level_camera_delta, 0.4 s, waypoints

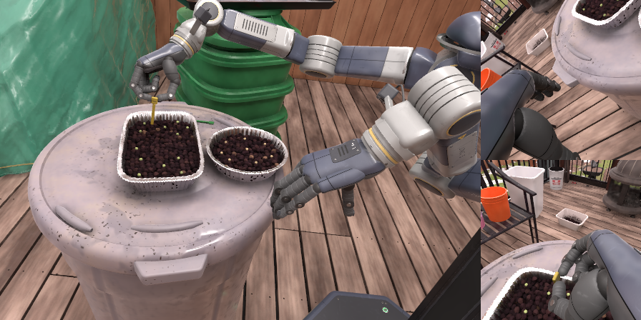R -151 342 640, 5 81 -59, -97 -10 -22, 2, tips 18 34 106, 19 57 108, 7 44 68, -10 42 60, -21 40 55. L 158 364 385, 0 100 0, 100 0 -5, 96, tips 15 12 123, 21 -106 124, 4 -106 125, -13 -107 122, -28 -104 102. Camera 1327, 6 59 80, 99 -11 0

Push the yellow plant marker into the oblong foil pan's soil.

R505552520484510486498t500502499i500498499m500500500r500500499l500500500 L500500500500500500500
